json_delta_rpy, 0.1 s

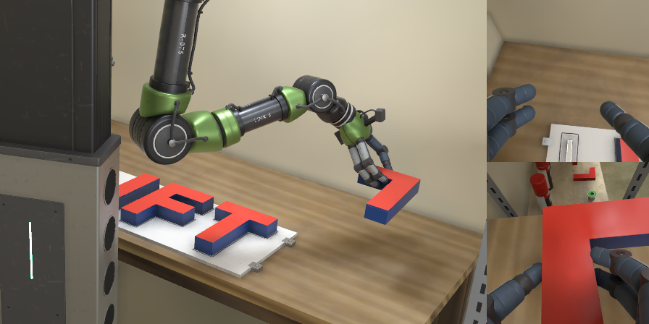R 251 -614 176, -26 -63 -73, -92 39 0, 40, tips 0 -28 145, 12 29 147, -12 28 147. L 468 103 301, 65 -27 -71, -38 -92 1, 62, tips 0 40 146, 12 -39 147, -12 -39 147. Base. Camera -1299 -505 796, 92 12 -38, 16 -99 7

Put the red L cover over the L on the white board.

{"right": {"position": {"x": 20.4, "y": 14.3, "z": 3.4}, "rotation": {"roll": 0.0, "pitch": 0.0, "yaw": 4.9}, "grip": 0.20}, "left": {"grip": 0.50}}
